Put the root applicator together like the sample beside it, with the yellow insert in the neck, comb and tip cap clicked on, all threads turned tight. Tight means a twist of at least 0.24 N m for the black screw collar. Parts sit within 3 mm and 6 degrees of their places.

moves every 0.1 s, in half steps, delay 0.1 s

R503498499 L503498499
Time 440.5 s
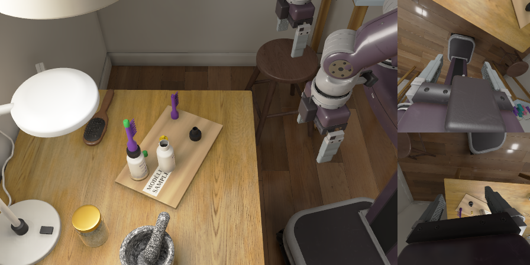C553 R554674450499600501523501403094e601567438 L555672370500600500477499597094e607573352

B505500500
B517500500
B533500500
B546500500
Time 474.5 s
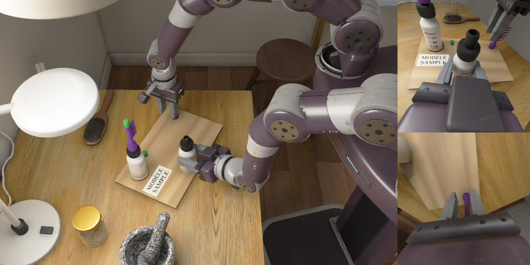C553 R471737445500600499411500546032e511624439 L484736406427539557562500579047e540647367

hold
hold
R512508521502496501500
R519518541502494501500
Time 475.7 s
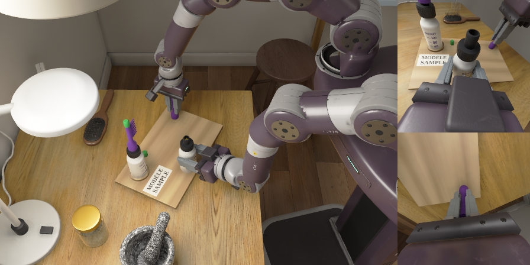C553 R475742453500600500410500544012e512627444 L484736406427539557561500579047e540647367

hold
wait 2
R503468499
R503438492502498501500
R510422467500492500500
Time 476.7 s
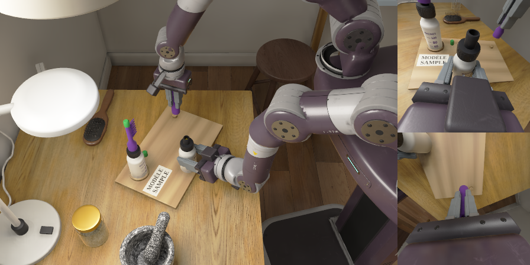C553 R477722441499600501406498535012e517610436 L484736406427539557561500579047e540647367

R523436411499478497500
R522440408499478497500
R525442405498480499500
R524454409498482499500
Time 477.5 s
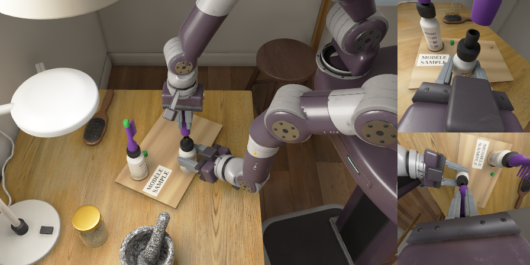C553 R486705406499600500401499511012e529594415 L484736406427539557562500579047e540647367

hold
hold
R503498499
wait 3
R503502497
R503506497
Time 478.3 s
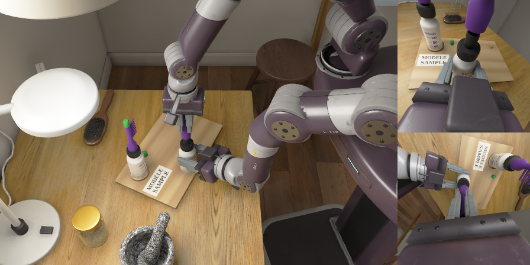C553 R486706406499600500401499510012e529594414 L484736406427539557561500579047e540647367

R503512497
R503514499
hold
hold
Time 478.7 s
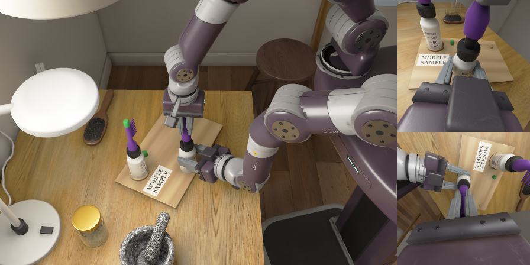C553 R486707405499600501401499510012e528596414 L484736406427539557561500579047e540647367

hold
R502500501
R502494501
hold
R503496499
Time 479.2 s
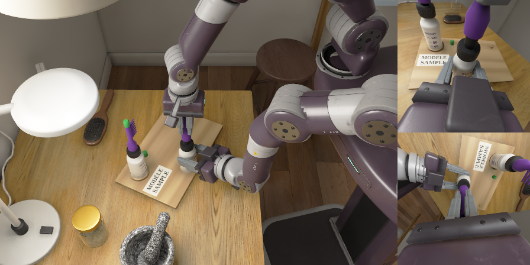C553 R486707405499600500401499510012e528595414 L484736406428539557562500579047e540647367

R504500499
hold
R502500501
R502500501
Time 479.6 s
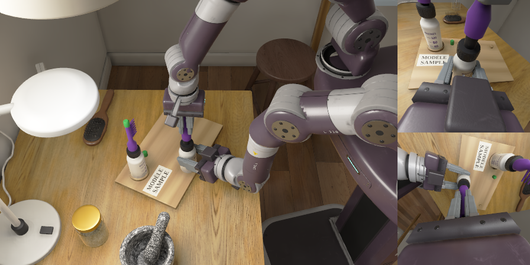C553 R486707405499600500401499510012e528595414 L484736406427539557561500579047e540647367

R501500498
hold
R501500496
R505500498
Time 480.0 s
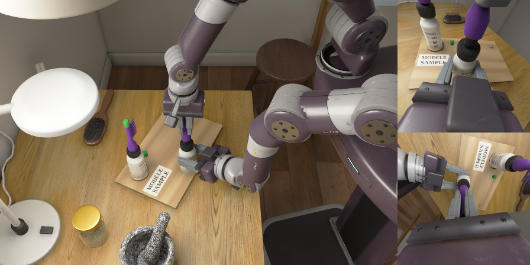C553 R486708405499600500401499510012e528596414 L484736406427539557561500579047e540647367

R504500499
R502498501
R500500500
hold
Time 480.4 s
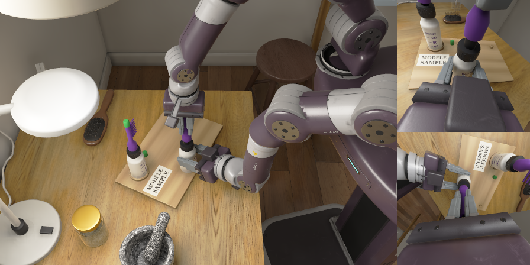C553 R486708406499600500401499510012e527596414 L484736406427539557561500579047e540647367

R501500498
R503500499
hold
hold
R503508499
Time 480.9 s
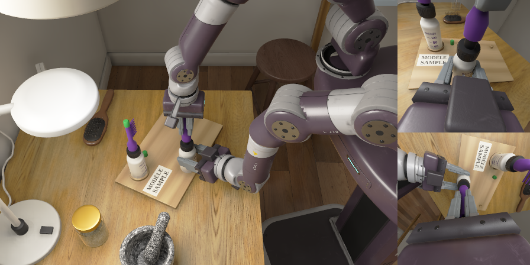C553 R486708405499600500401499510012e527596414 L484736406427539557561500579047e540647367

R503514499
R503518499
R503522499
R503520499
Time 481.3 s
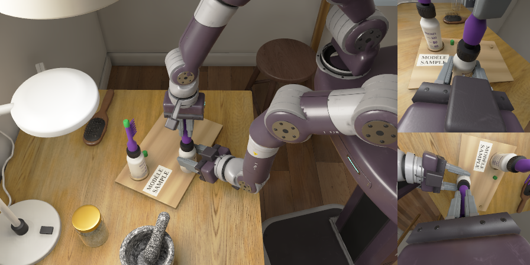C553 R486710405499600500401499510012e527597414 L484736406427539557561500579047e540647367

R502524501
hold
hold
hold
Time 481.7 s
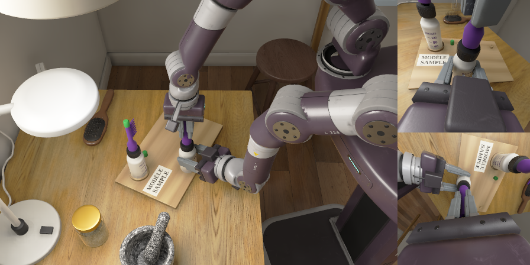C553 R486711405499600500401499510012e526598414 L484736406427539557561500579047e540647367

R503508499
R502500501
R502496501
R503492499
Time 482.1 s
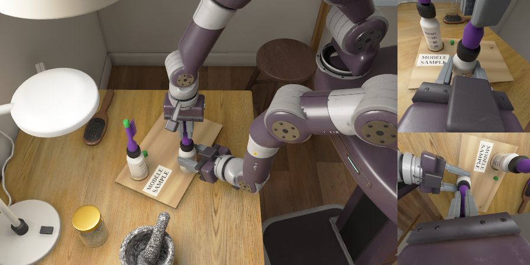C553 R486711405499600500401499510012e526598414 L484736406428539557561500579047e540647367

R503492499
hold
hold
hold
R501496498500500500521
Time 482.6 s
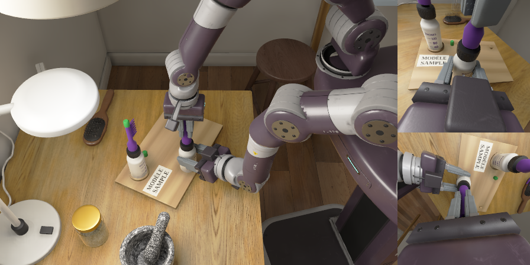C553 R486711405499600500401499510012e526598414 L484736406427539557561500579047e540647367

hold
hold
hold
R505490515
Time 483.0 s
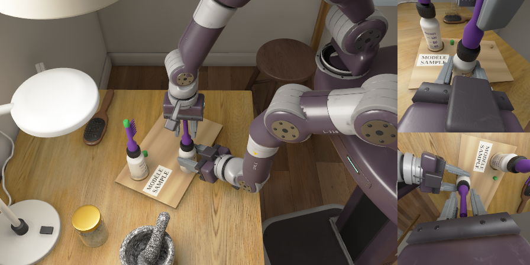C553 R486711405499600500401499510033e526598414 L484736406427539557561500579047e540647367

R507474541
R506448553500502500500
R505422551498506499500
R500406547498510499500
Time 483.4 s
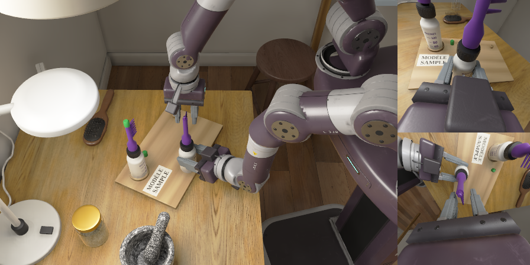C553 R486703414498600500401498511033e529593419 L484736406427539557562500579047e540647367

R492402546498514499500
R477414547496516499500
R457432550496516501500
R440472544496518501500
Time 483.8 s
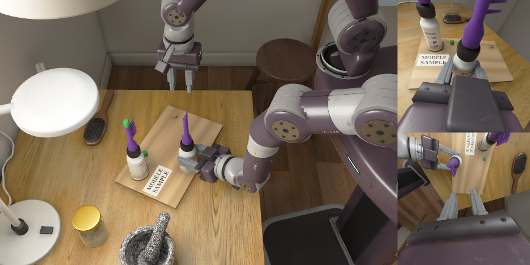C553 R482683426498600496403499523033e537583427 L484736406427539557562500579047e540647367

R430524528496518501500
R433566510496520501500
R440586496497520503500
R452594487497520503500
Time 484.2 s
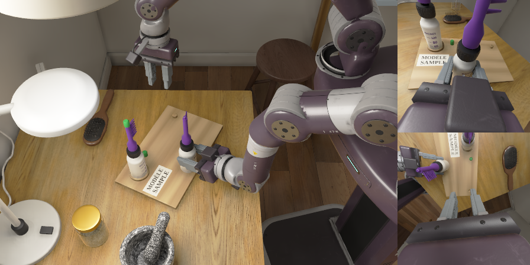C553 R469691430498600493406500535033e528591430 L484736406428539557562500579047e540647367

R458598481494520504500
R464598476494520504500
R467602473496520505500
R473602469496518505500
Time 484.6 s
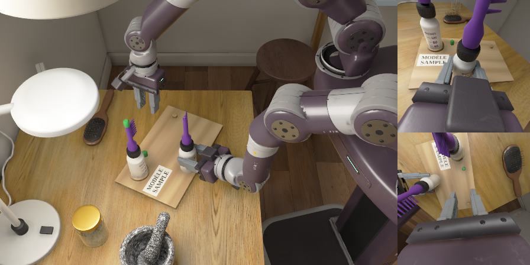C553 R459711426495599490412501548033e516608430 L484736406427539556561500579047e540647367

R479602465496516505500
R483598464496514505500
R489592464497512503500
R494576470499510504500
